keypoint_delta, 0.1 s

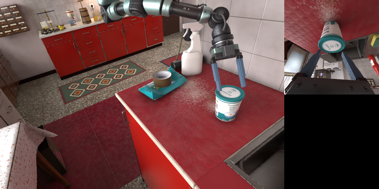R 264 351 494, 6 80 -60, 100 -6 2, 70. Camera 492, -8 57 82, 99 14 0

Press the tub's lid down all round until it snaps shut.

R512505502478493504478503492
